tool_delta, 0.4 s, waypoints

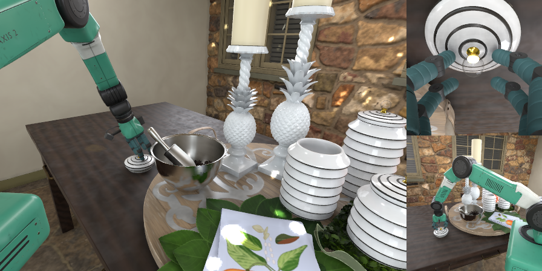R -218 388 778, 28 94 21, -60 0 80, 40, tips 18 -28 146, 18 28 147, -18 28 147, -18 -28 147. Camera 449, 1 37 93, 100 -3 0

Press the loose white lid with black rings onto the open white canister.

R500500500500500500491t500505500i500495500m500494500r500505500
